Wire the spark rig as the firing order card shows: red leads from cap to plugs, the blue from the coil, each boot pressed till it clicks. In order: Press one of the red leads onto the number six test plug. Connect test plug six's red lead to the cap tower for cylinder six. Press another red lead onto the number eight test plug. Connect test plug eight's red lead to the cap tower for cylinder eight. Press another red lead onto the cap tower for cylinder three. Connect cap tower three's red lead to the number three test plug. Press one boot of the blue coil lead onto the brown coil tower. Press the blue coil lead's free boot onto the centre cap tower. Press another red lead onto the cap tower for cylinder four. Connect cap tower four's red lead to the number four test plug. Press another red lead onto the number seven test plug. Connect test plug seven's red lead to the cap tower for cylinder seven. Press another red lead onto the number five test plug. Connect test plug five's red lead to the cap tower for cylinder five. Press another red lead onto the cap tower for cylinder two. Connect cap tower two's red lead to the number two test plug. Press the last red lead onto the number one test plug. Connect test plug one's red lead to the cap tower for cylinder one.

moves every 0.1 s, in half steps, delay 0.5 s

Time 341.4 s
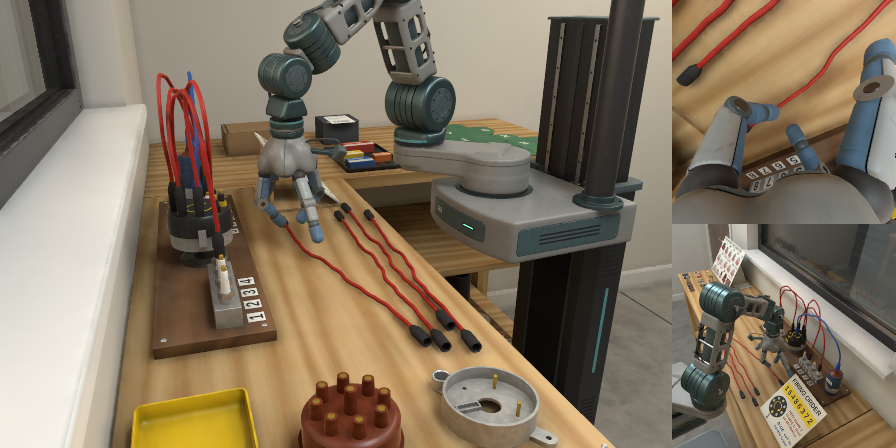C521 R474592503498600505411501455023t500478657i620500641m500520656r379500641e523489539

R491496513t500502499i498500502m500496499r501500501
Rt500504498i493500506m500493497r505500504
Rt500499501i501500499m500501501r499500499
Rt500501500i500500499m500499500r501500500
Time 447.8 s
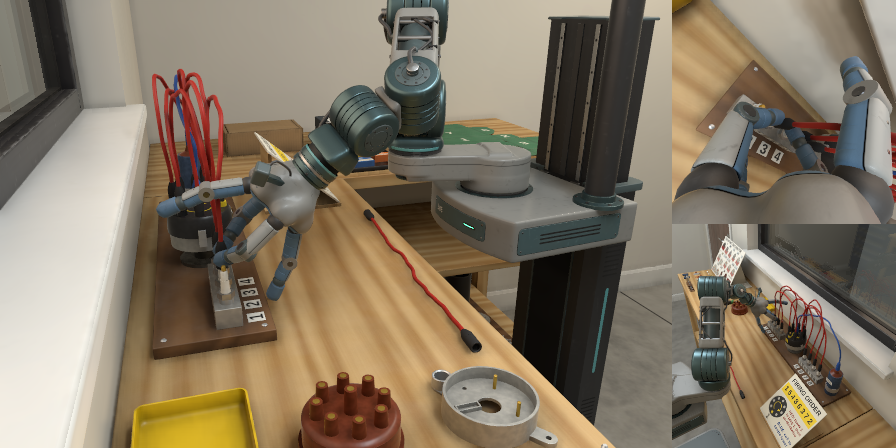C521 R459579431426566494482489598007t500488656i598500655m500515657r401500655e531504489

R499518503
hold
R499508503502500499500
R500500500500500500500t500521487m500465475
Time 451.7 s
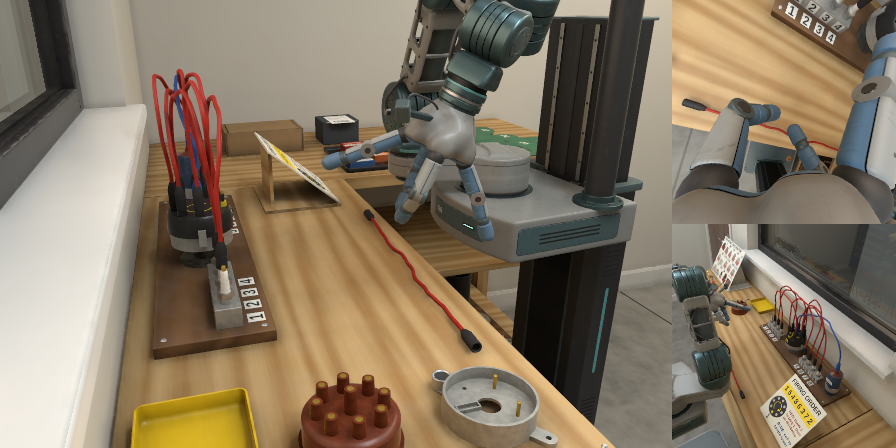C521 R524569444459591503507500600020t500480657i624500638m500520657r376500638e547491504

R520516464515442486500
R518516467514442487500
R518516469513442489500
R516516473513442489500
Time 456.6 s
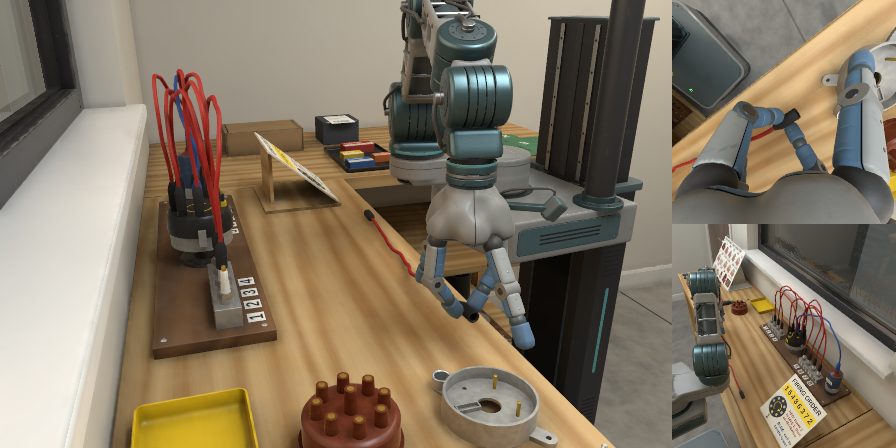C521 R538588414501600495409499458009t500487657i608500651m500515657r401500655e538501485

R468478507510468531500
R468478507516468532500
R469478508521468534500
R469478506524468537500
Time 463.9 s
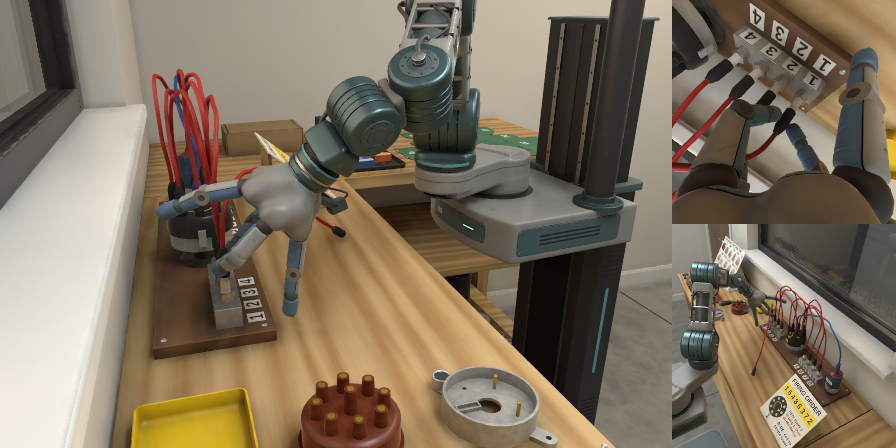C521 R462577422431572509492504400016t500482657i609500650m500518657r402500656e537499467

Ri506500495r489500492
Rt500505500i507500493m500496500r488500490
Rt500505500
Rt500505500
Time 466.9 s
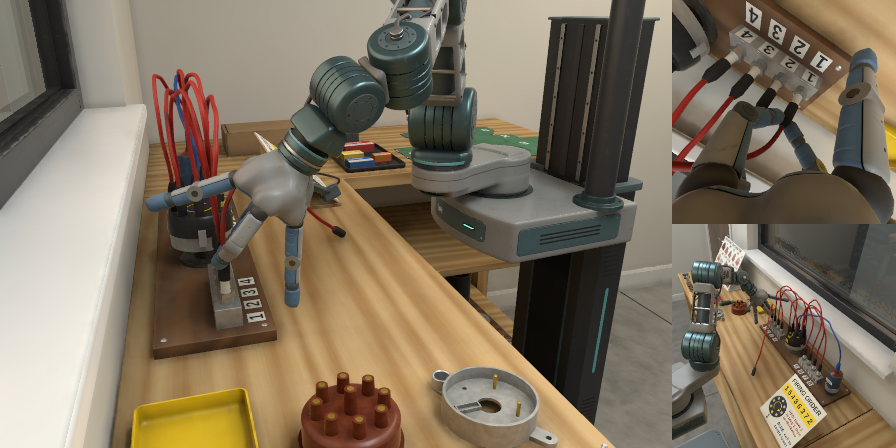C521 R461575422437578502495498400006t500487656i609500651m500512656r391500651e534496474

Rt500499500
hold
Rt500499500i506500495m500502500r494500495
Rt500498501i511500492m500503501r489500492
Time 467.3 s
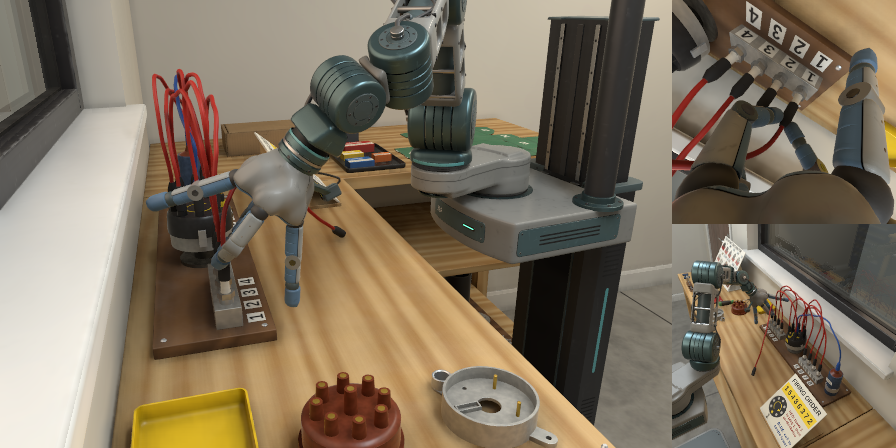C521 R461575422437578502495498400011t500485656i609500651m500514657r391500651e534496474

Rt500498501r490500492
Rt500498501i509500492r491500492
Rm500501500
R503498501i505500496m500501500r496500496
R520494499
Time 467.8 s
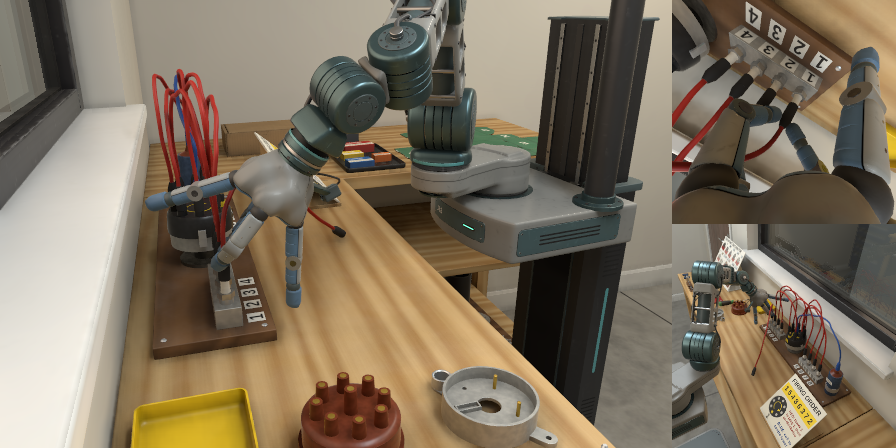C521 R461575422437578502495498400016t500482656i612500648m500517657r388500648e534496474

R541490498
R570490498r499500499
R592492498
R605494497
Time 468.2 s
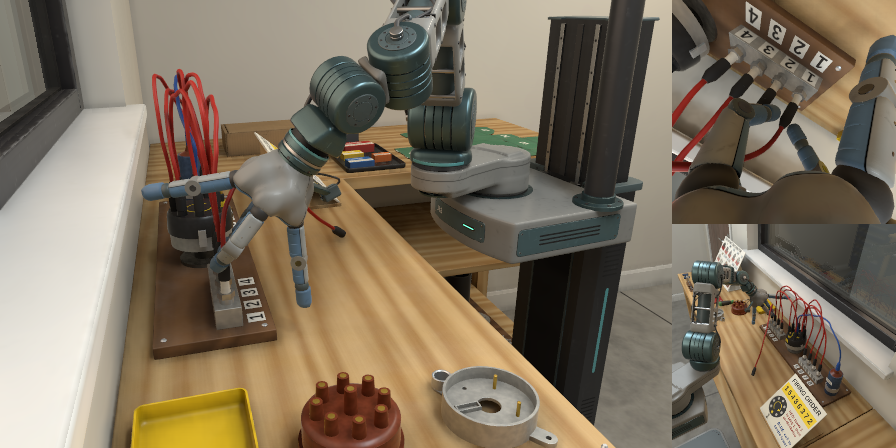C521 R461575422437578502495498400020t500480657i622500640m500519657r378500640e534496474

R610494498
R607494511501502497500
R596490521500504496500e534486526
R559492516e511496519
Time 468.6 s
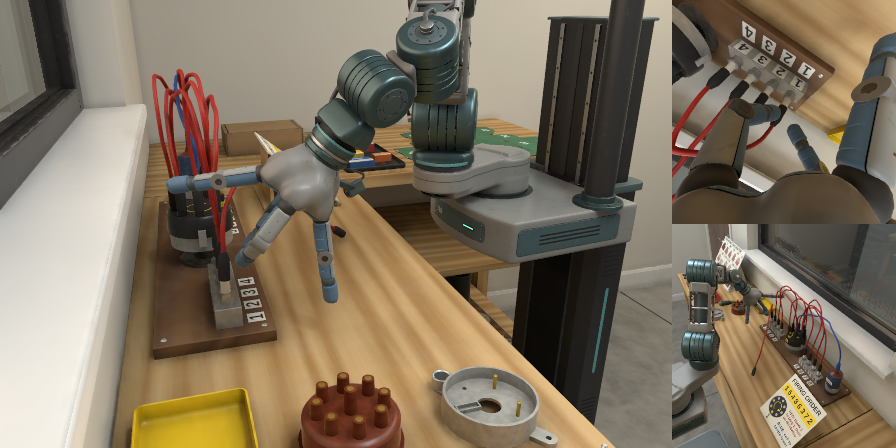C521 R470574422437578501496498400020t500480657i623500639m500520657r377500639e539494475

Re495504509
hold
R498502501500500500500e488512503
R511498508498504496500t500498500m500502500e487510511
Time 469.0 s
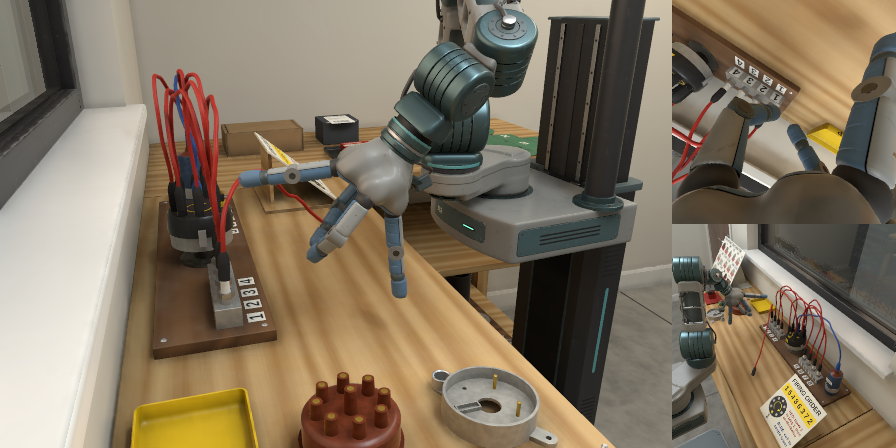C521 R495572423438578501495498400021t500480658i624500639m500520657r376500638e550490478

R536490529498514486500
R564484545496522478500m500502500
R574480553496524473500t500499500
R566482559499522474500
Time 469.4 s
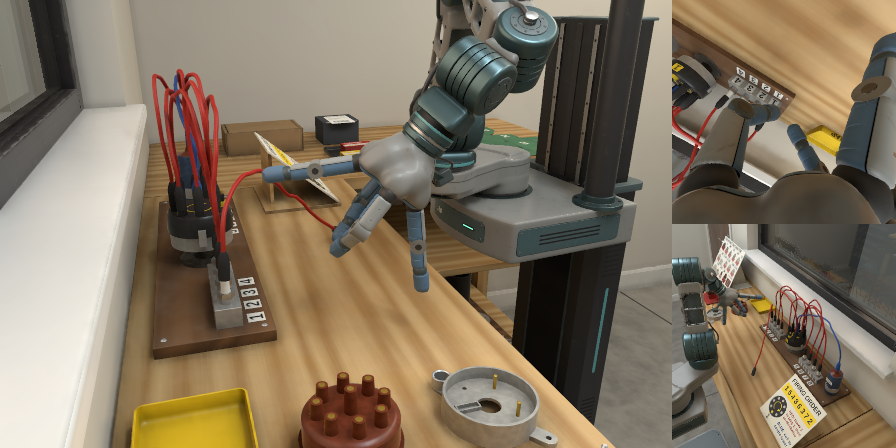C521 R500572424439579502494498400021t500480658i624500639m500520657r376500638e551490480

R554488572503510479500
R537494587508494480500
R505502604514480478500
R478508612518468473500
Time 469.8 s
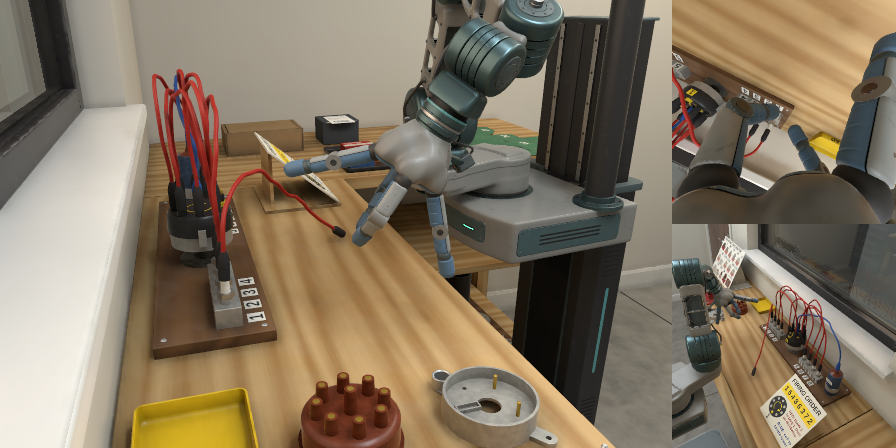C521 R510569431448585506483496402024t500478658i624500639m500522657r376500638e549489486

R472510609519458471500
R476510598518454469500
R478510588517452470500
R477508582515450471500
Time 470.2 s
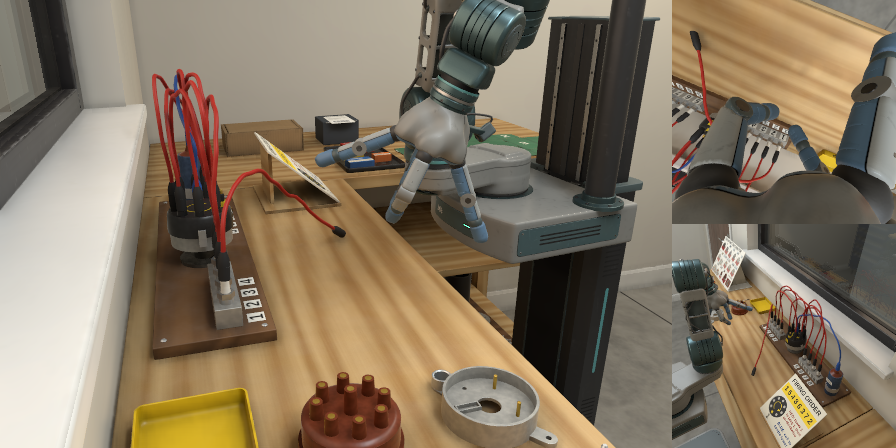C521 R520567447461592509481502402025t500478658i624500639m500522657r376500638e547485501

R477508582510448471500
R477510586507448472500
R476510593502450472500
R473510601500454471500
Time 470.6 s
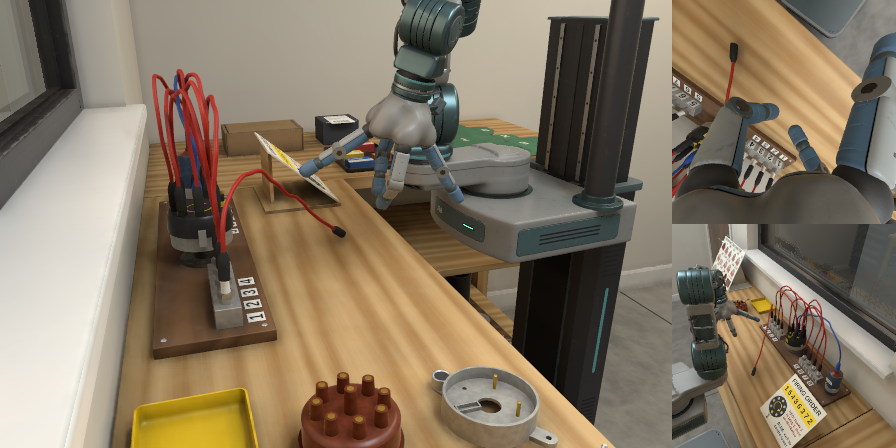C521 R515570469477597512513516402025t500478658i624500639m500522657r376500638e540483523

R471512611497464475500e519500568
R469516612495480480500e521498559
R467522602494500487500
R463530575495512494500
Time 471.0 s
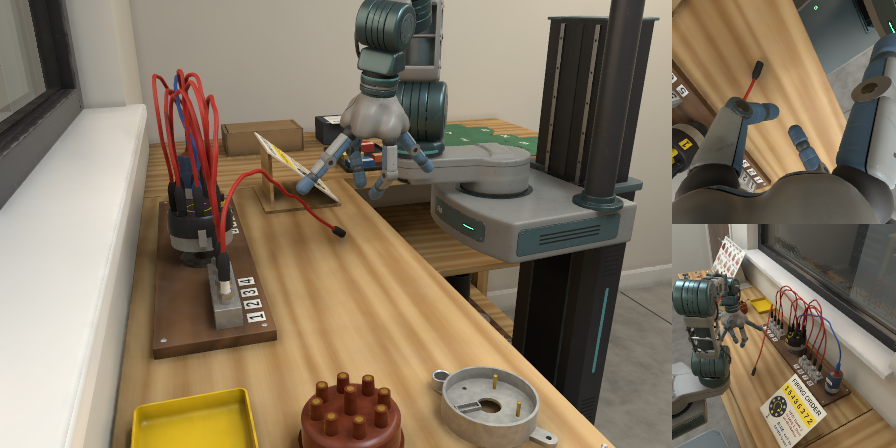C521 R511572487492599513552515416025t500478658i624500639m500522657r376500638e539484539

R463540524
R467544482
R475538466
R483526473
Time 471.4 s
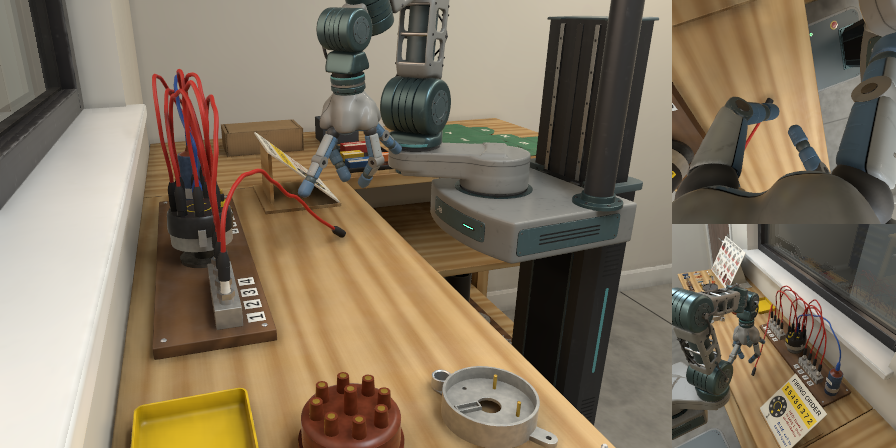C521 R505575510507599510571502429025t500478658i624500639m500522657r376500638e544484553

R491512486
hold
hold
hold
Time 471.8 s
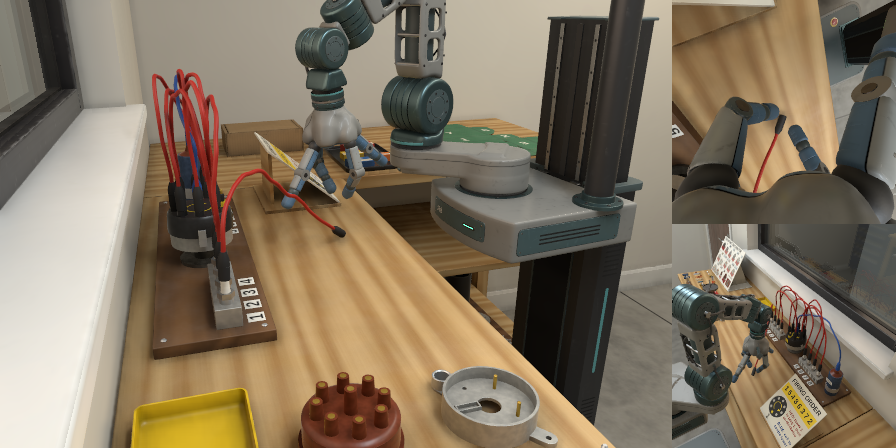C521 R498584514509599508567499426025t500478658i624500639m500522657r376500638e540483551

R502508490500502500500
R503518479
R504526467
R505530464498498501500
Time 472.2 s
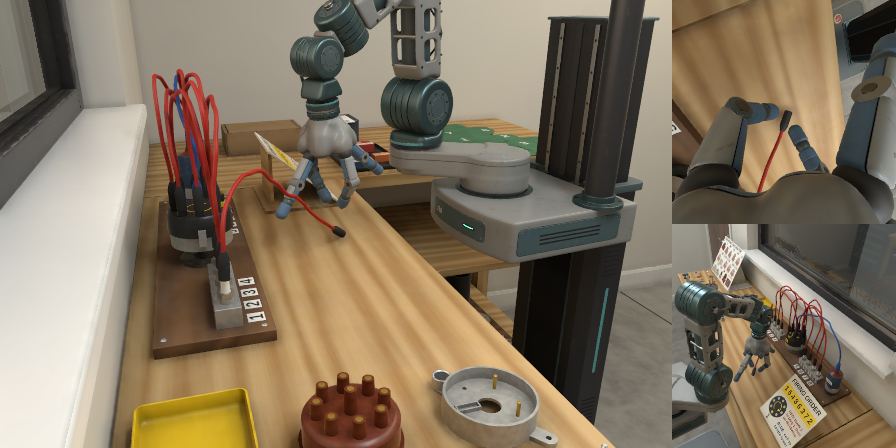C521 R496586511509599508567500426025t500478658i624500639m500522657r376500638e536483547

R506532475
R504530489
R504528498
R503524501
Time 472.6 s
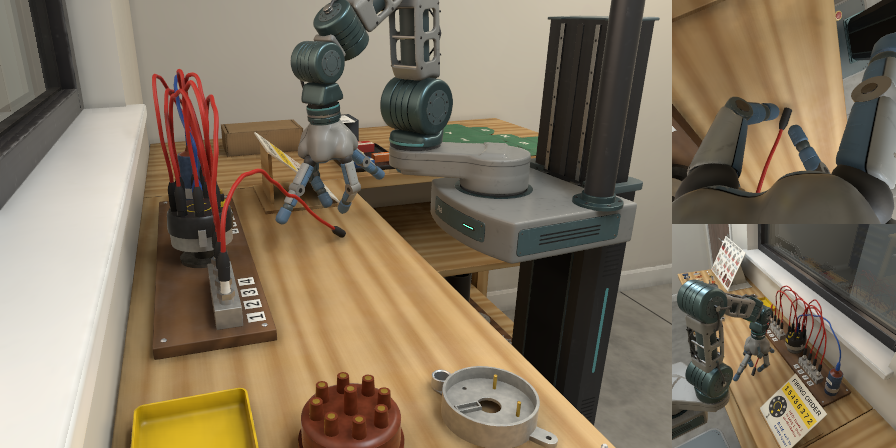C521 R497588508509599508567500425025t500478658i624500639m500522657r376500638e535483545

R503518501
R501514502
hold
hold
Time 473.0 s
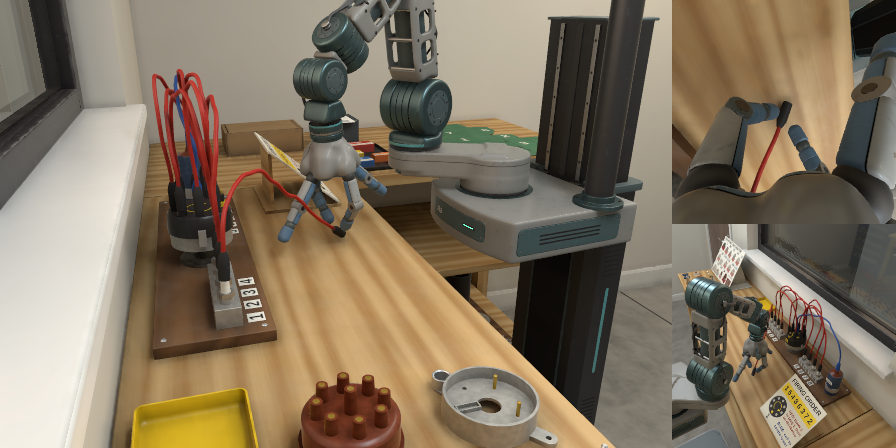C521 R497595504508599507567500426025t500478658i624500639m500522657r376500638e531484539

R500500500
hold
Rt500505500m500495500
hold
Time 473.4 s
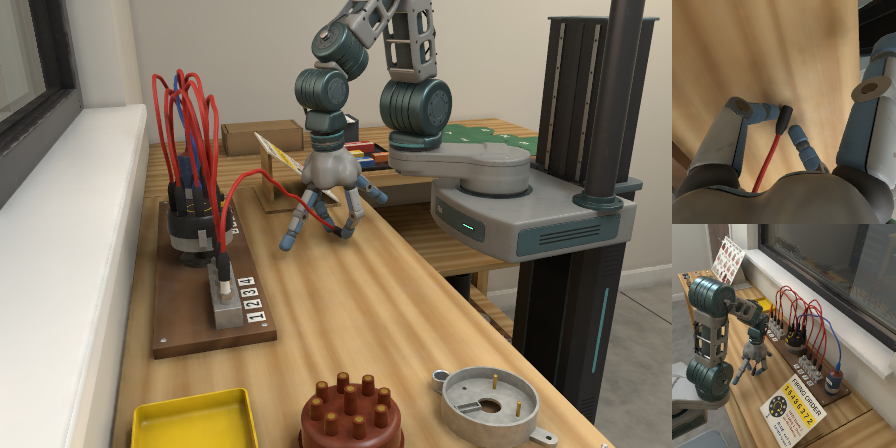C521 R498599504508599507567500426025t500478658i624500639m500522657r376500638e529485537

Rt500505500m500495500
Rt500505500m500495500
Rt500505500m500495500
Rt500501499m500498499
Rt500506496i499500501m500490494r501500501
Rt500511494i496500504m500483490r505500504
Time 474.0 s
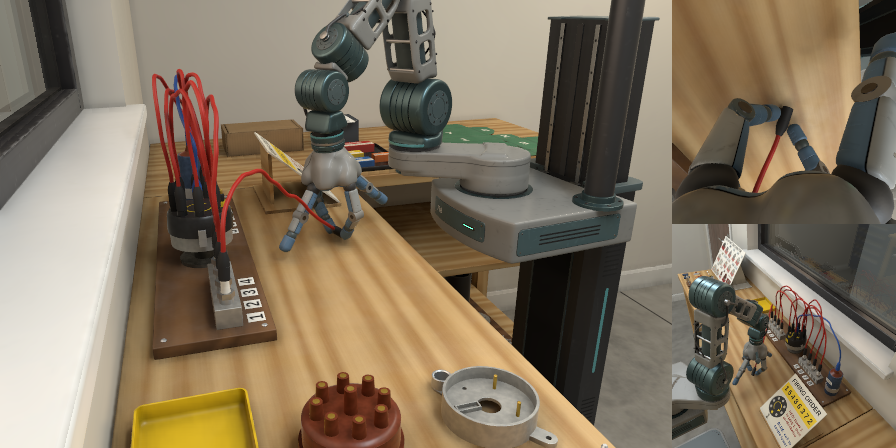C521 R498599504508599507567500426018t500482658i624500639m500519658r376500638e529485537

Rt500514493i493500506m500479488r507500506
Rt500513493i493500506r507500506
Rt500513493i493500505r507500505
Ri493500505r507500505
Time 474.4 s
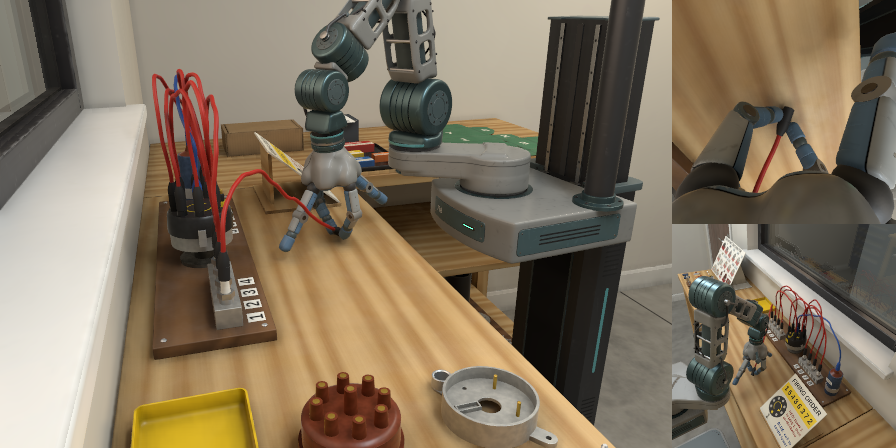C521 R498599504508599507567500426013t500485658i624500639m500516659r376500638e529485537

Ri493500505r507500505
R500496500i493500505r507500505
R500478500i493500505r507500505
R499456498
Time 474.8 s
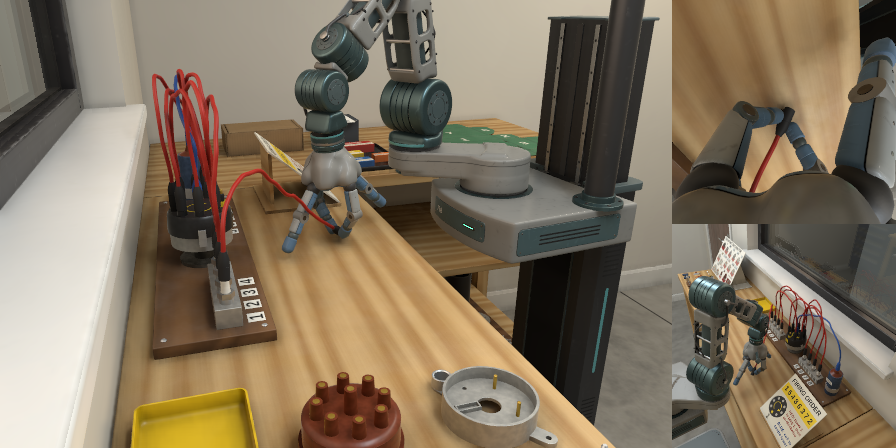C521 R498599504508599507567500426010t500486657i618500644m500514657r382500644e529485537

R497436493i499500501r502500501
R493426481500502504500i503500498r498500498
R488428466497514517500
R483436455494530529500r502500501
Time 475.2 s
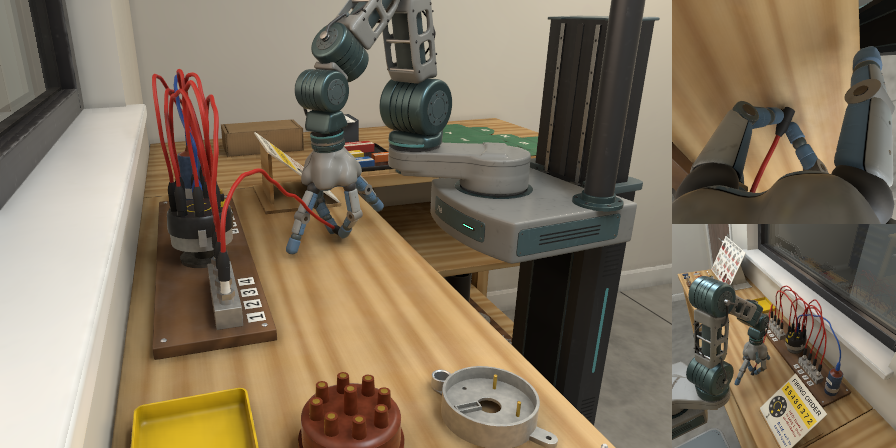C521 R498599504508599507567500426010t500486657i609500650m500514657r391500650e529485537

R484450457490540536500r506500503
R486462462489542536500
R490468469485540538500
R491468471481538538500r505500502
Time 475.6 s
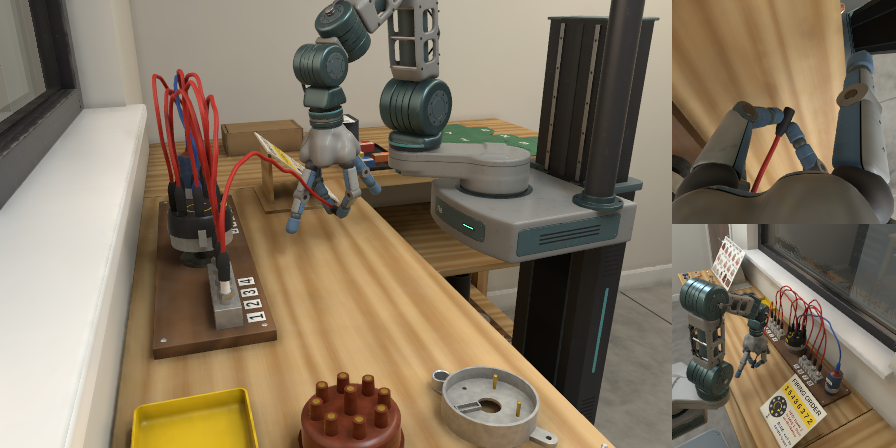C521 R497589503508599507567500426010t500486657i606500652m500514657r395500653e535483542

R491468471475532541500e489506532
R490468469472526542500e475502527
R488468470468514544500e474498524
R485468469466502545500e480496514
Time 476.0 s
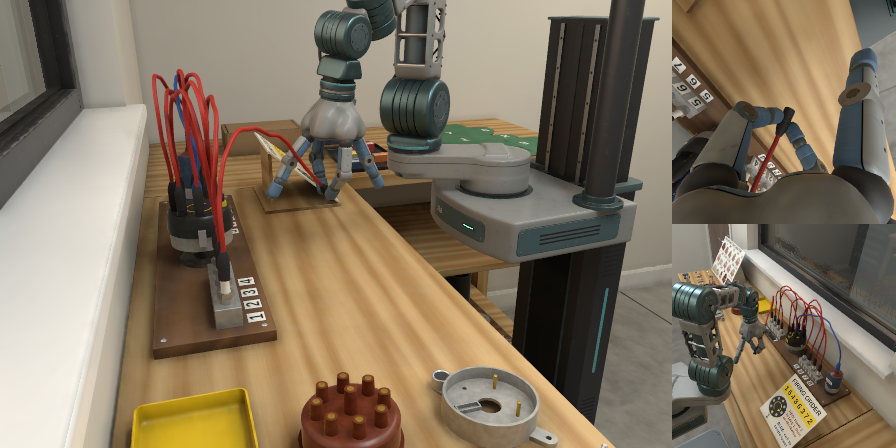C521 R493575493484599502544508411010t500486657i608500651m500514657r398500654e541483547

R474468468470496543500e496494500
R460470468475494536500e509494487
R445480473485496520500e517496485
R434490483e516496483
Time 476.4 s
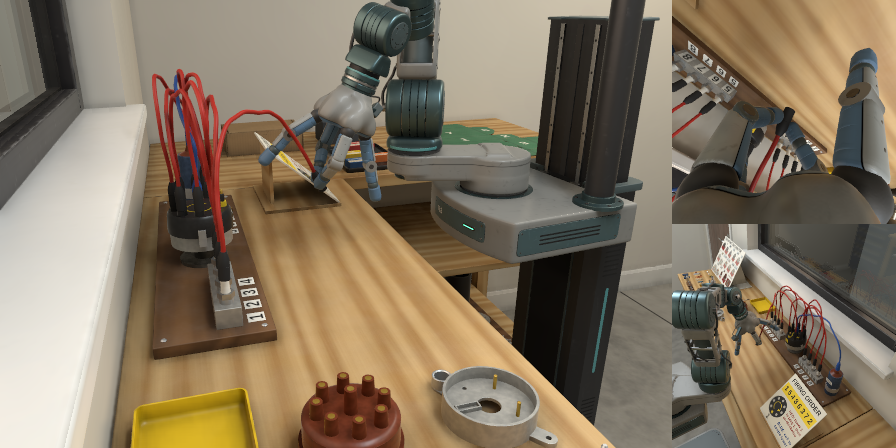C521 R490568487455589492519501402010t500486657i609500651m500514657r402500655e540485553

R429500494
R431506500
R432510501
R433508503
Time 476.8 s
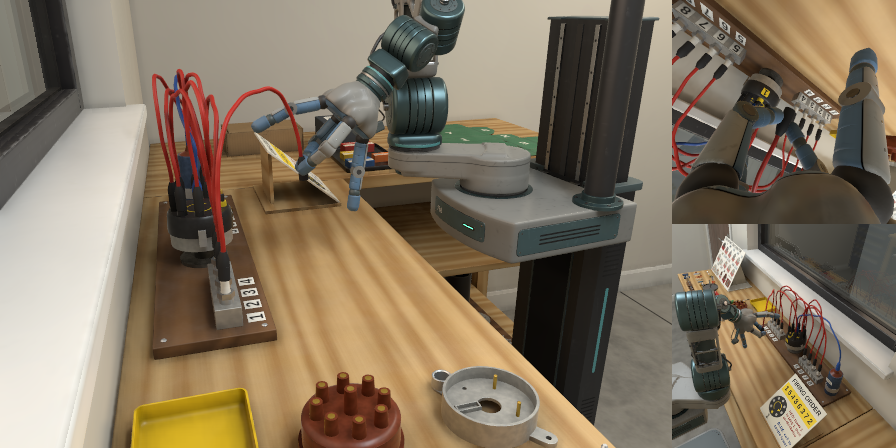C521 R484561480431568474521485403010t500486657i609500651m500514657r403500655e538484554

R435508502
R441508502
R452506501
R463504502
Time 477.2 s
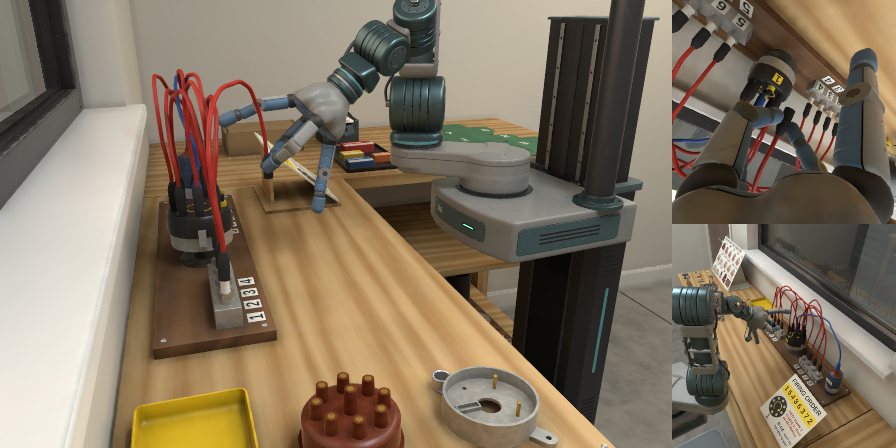C521 R469560477429565473522484404010t500486657i609500651m500514657r403500656e540483550

R479502503
hold
R500500500
hold
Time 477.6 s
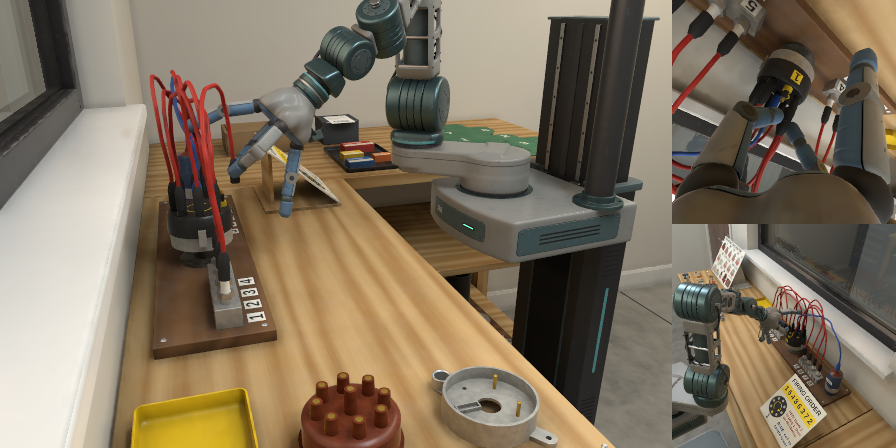C521 R457561478429565473522484404010t500486657i609500651m500514657r403500656e537484545

hold
R498508501
R498516501
R498520501
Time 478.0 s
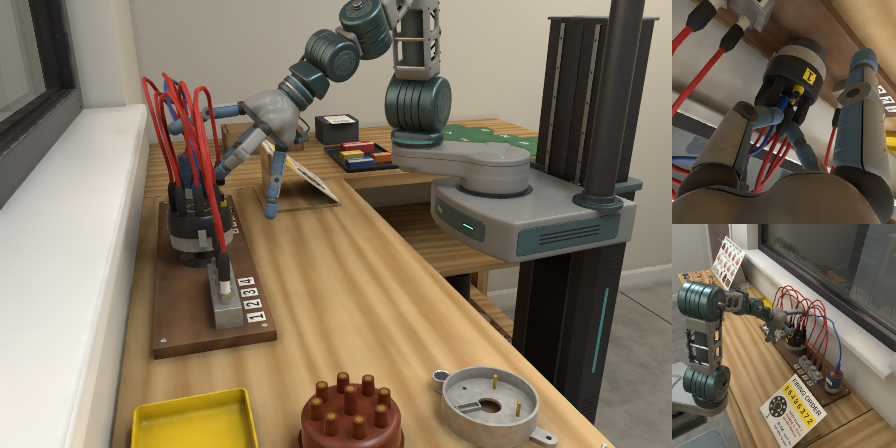C521 R451562478429565472522484404010t500486657i609500651m500514657r403500656e535484543

R500516500
R500512500
R500512500
R500512500
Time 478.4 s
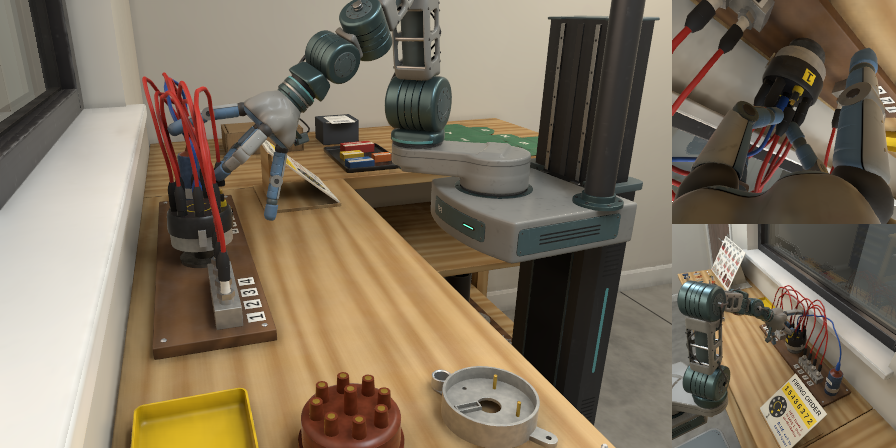C521 R451563478429565472523484404010t500486657i609500651m500514657r402500655e535484543

R500510500
hold
hold
hold
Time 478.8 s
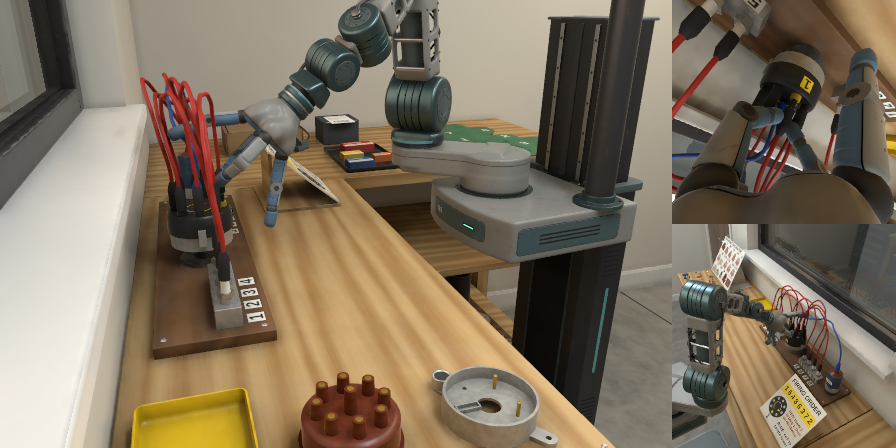C521 R451566478429565472522484404010t500486657i609500651m500514657r399500654e534484542

R497508499t500518489i501500499m500471481r503500502
R499512498t500521487m500468478r504500502
R499514498t500521487m500468477
R500516500
R500516500
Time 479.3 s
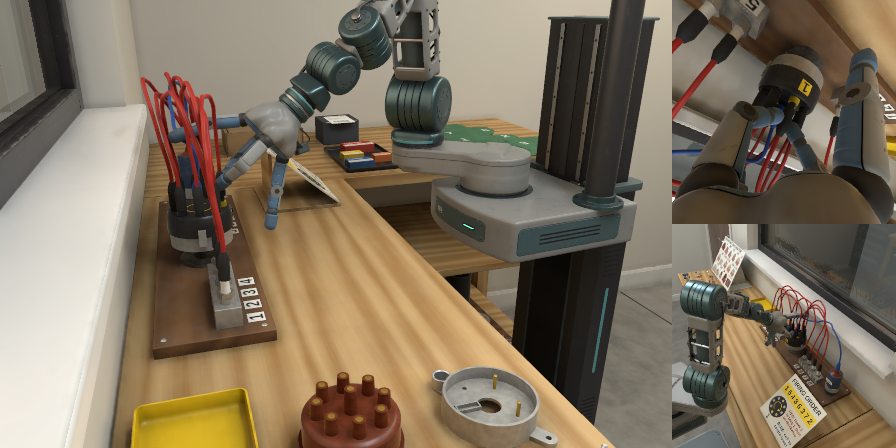C521 R451567478429565472522484404009t500486657i609500651m500515657r398500653e534485541

hold
hold
R499516498t500526482m500460468
R499520498t500527481m500459466
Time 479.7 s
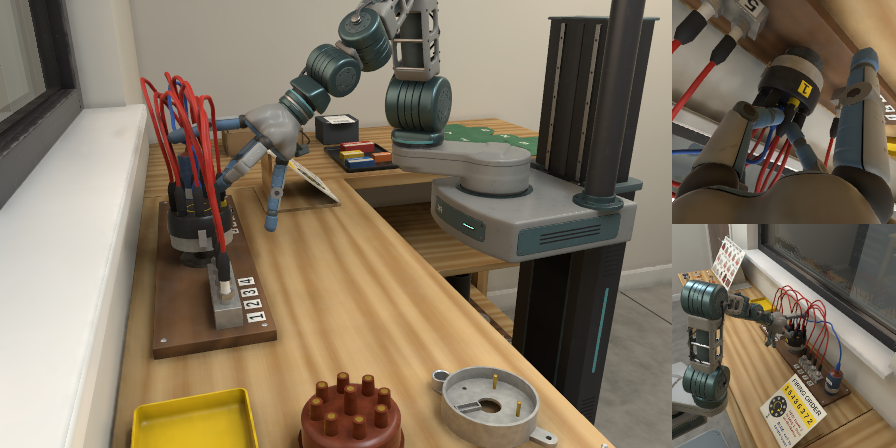C521 R451568478428564472522484404008t500487656i609500650m500514657r397500653e533485540

R500524500m500459465
R500528500t500527481
R502532499
R501530497
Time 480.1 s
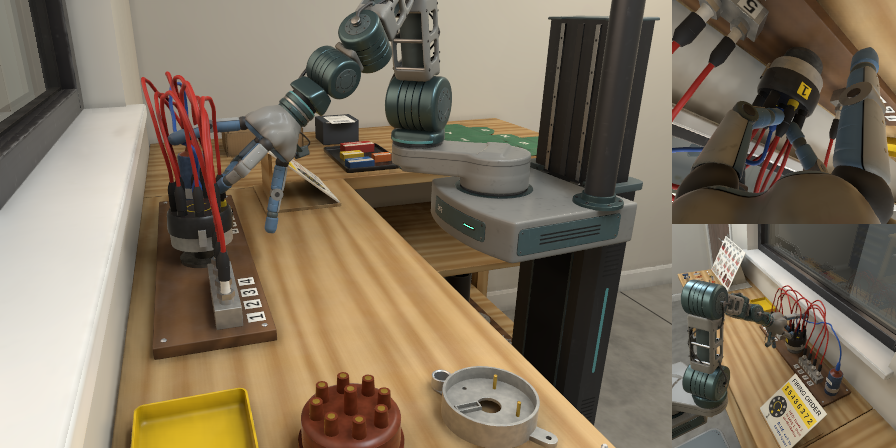C521 R451568478428564472522483404008t500487656i609500650m500514657r397500653e533485540

R501528497
R501530497
hold
hold
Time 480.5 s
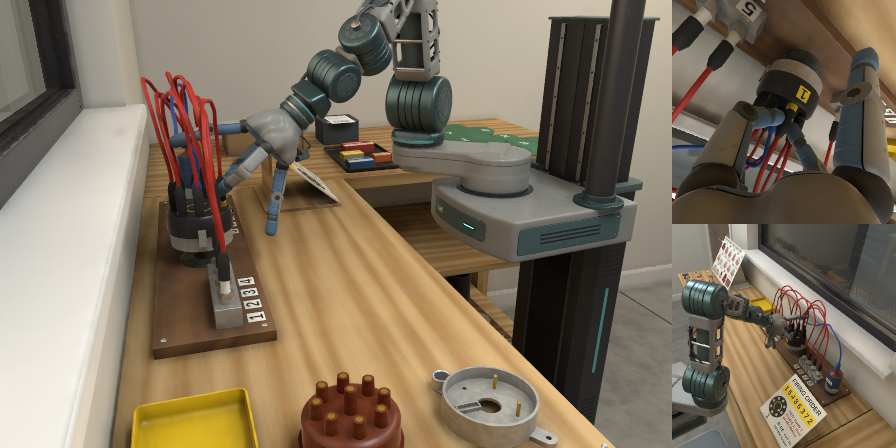C521 R451570478428564472522483404008t500488655i609500650m500514657r397500653e533485539

R501516497501500497500
R500504500500500500500t500526482m500459466r505500503
R500502500t500520488i504500497m500466476r498500499
R499502498t500507497i510500493m500485492r488500493
Rt500497502i508500494m500499500r486500491
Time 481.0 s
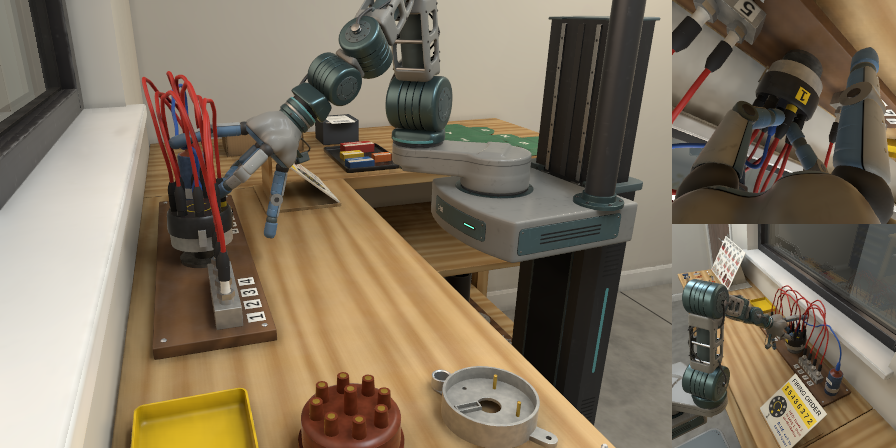C521 R451570478427563472522483404008t500488655i609500650m500515657r397500653e532485538

Rt500496502i506500495m500502500r485500489
Rt500496502i505500495m500502500r484500487
Rt500495502i505500495r486500487
Ri505500495r489500489
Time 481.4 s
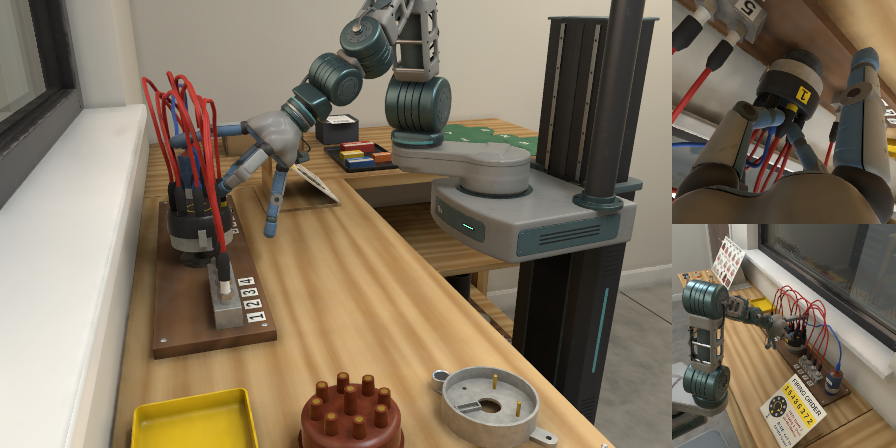C521 R451570478427562472523483404008t500488655i610500649m500515657r397500653e533485539

Rt500494503m500502501
Ri502500498
R499504498t500494503
R504504500t500493503r499500499
